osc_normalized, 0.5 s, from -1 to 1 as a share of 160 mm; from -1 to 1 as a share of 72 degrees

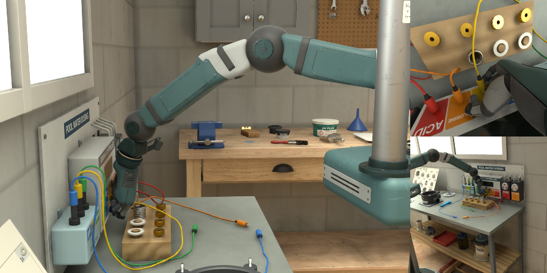R 487 611 84, 71 45 -55, -59 -5 -80, 17, tips 19 24 107, 17 69 108, 7 43 73. Base. Camera -766 607 463, 97 -19 -17, -19 -98 0

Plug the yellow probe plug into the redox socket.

[-0.055, -0.062, 0.011, 0.049, 0.007, -0.077, 0.64, -0.009, 0.023, -0.008, 0.000, 0.000, 0.000, -0.002, 0.000, 0.013, 0.000, 0.000, -0.001]
